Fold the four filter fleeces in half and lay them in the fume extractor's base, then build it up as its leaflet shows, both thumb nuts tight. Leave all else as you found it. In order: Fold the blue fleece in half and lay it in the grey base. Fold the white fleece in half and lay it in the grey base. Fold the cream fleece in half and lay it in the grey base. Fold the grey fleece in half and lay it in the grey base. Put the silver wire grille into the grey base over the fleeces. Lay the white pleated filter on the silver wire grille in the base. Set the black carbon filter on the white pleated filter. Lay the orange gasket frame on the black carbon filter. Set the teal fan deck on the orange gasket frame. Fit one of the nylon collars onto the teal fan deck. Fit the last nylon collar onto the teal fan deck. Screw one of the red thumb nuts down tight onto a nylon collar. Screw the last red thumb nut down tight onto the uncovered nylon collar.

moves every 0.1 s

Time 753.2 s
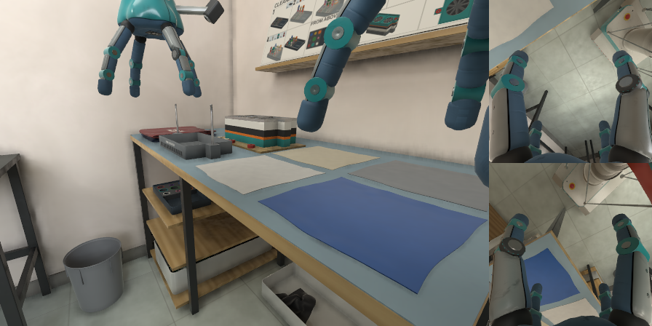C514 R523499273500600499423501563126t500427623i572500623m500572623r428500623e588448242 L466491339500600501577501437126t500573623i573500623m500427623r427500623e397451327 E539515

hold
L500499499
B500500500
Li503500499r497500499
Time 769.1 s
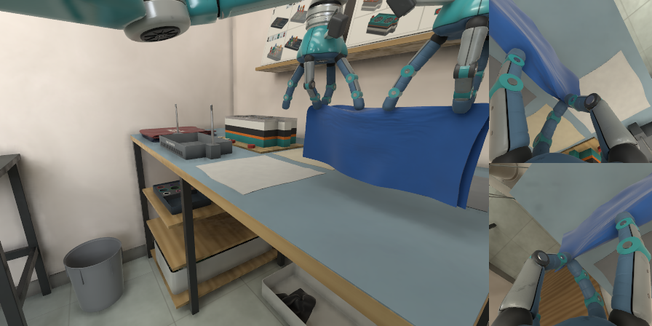C514 R562498316500600500577500564000t500492621i576500622m500504618r425500622e581451246 L534497359500600499423500436000t500499620i576500622m500485620r425500622e466462340 E539515

Lr515500505
Lr515500504
Lr515500503
Lr515500502
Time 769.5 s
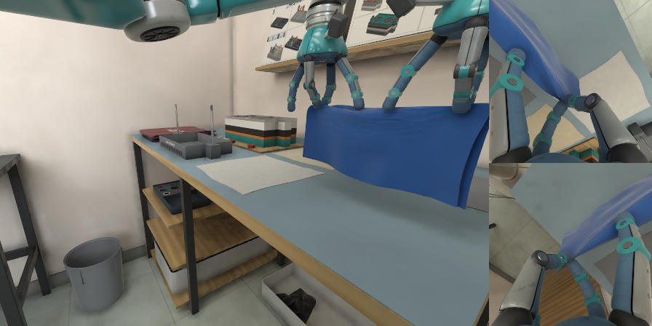C514 R562498316500600500577500564000t500492621i576500622m500504618r425500622e581451246 L533497359500600499423500436000t500499620i576500622m500485620r441500626e466462340 E539515

Lr515500502
Lr515500501
Lr515500500
Lr515500499
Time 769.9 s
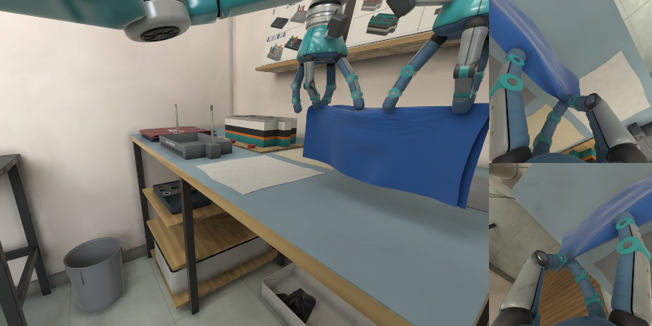C514 R562498316500600500577500564000t500492621i576500622m500504618r425500622e581451246 L533497359500600499423500436000t500499620i576500622m500485620r460500628e466462340 E539515

Lr515500498
Lr513500498
Lr510500497
Rr504500501 Lr508500497
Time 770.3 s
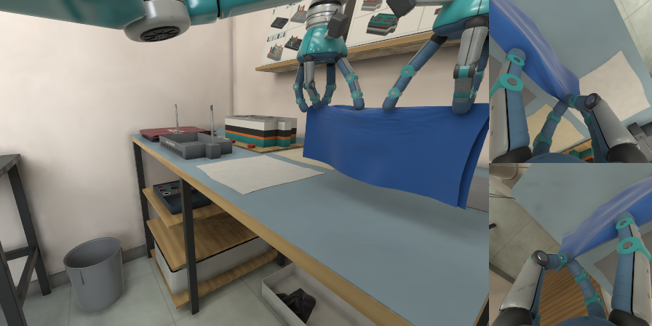C514 R562498316500600500577500564000t500492621i576500622m500504618r425500622e581451246 L533497359500600499423500436000t500499620i576500622m500485620r474500625e466462340 E539515

Rr511500503
Rr515500505
Rr515500504
Rr515500503
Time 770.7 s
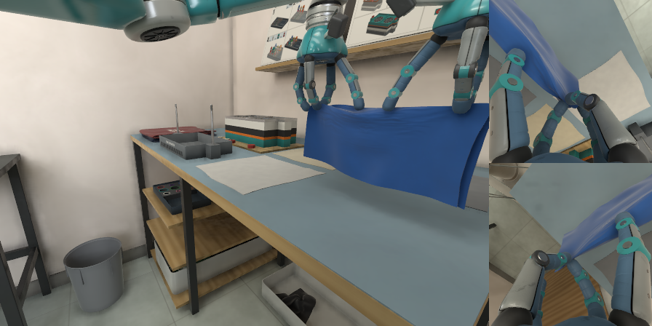C514 R562498316500600500577500564000t500492621i576500622m500504618r440500626e581451246 L533497359500600499423500436000t500500621i576500622m500487620r477500624e466462340 E539515

Rr515500502 Lm500526482
Rr515500501
Rr515500500
Rr515500500
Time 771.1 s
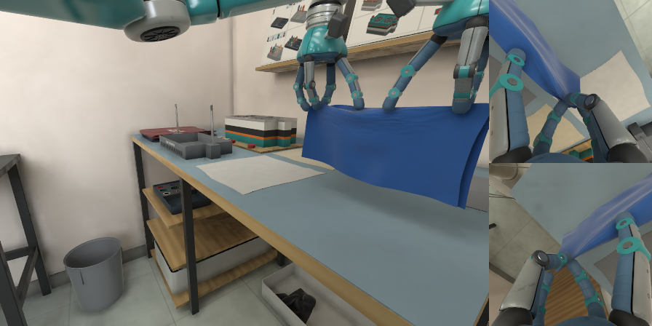C514 R562498316500600500577500564000t500492621i576500622m500504618r455500627e581451246 L533497359500600499423500436000t500499621i576500622m500486620r477500624e466462340 E539515

Rr515500499
Rr515500498
Rr513500497
Rr510500497
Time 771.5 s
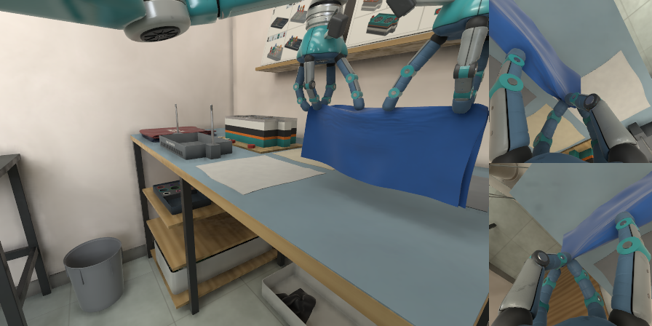C514 R562498316500600500577500564000t500492621i576500622m500503618r472500625e581451246 L533497359500600499423500436000t500499621i576500622m500486621r477500624e466462340 E539515

Rr507500497
hold
hold
hold
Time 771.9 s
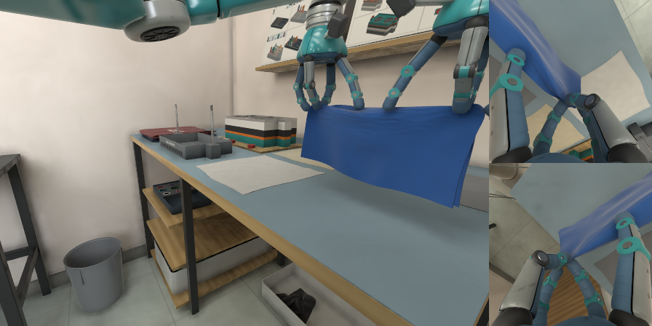C514 R562498316500600500577500564000t500492621i576500622m500503618r476500624e581451246 L533497359500600499423500436000t500499621i576500622m500486621r477500624e466462340 E539515

hold
hold
hold
hold
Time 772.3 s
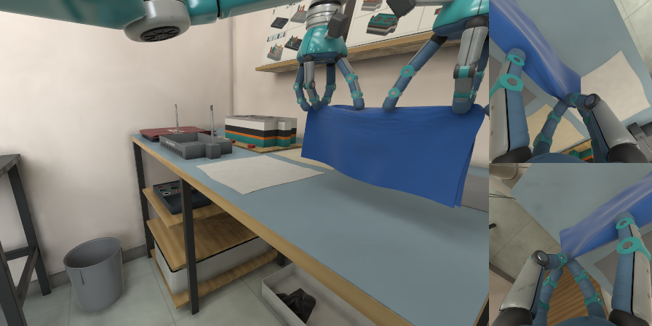C514 R562498316500600500577500564000t500492621i576500622m500503618r476500624e581451246 L533497359500600499423500436000t500499621i576500622m500486621r477500624e466462340 E539515

hold
hold
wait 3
R498499498 L498498499
R493498495 L494497496
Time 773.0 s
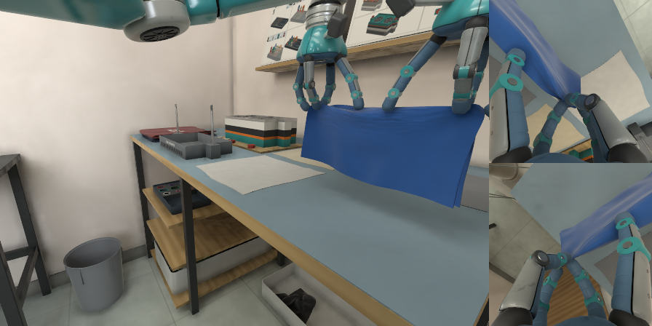C514 R562498316500600500577500564000t500492621i576500622m500503618r476500624e581451246 L533497359500600499423500436000t500499621i576500622m500486621r477500624e466462340 E539515

R487497492 L488497493500501500500e484493503
R479495487501501500500 L480496488
R472495483 L474494484500501500500
R470495482500502500500 L472495483500502500500
